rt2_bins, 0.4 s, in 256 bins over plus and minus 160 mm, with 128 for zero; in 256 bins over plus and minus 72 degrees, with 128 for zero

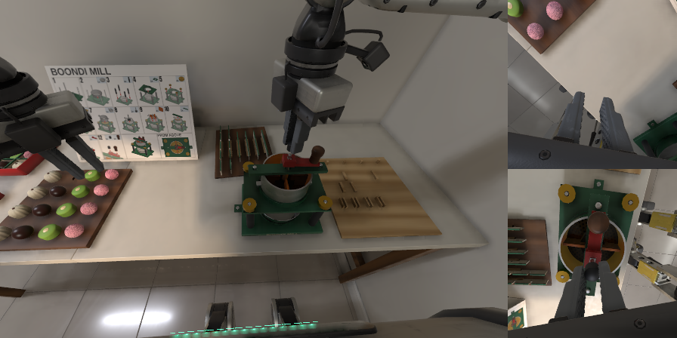R 353 -90 1094, 0 0 -100, -94 -33 0, 17. L 341 290 1061, 1 0 -100, 57 -82 0, 20. Base. Camera 118 -5 1294, 66 -4 -75, -6 -100 0

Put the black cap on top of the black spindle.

0 128 128 126 128 128 127 254 128 128 128 128 128 128 208 128 128 128
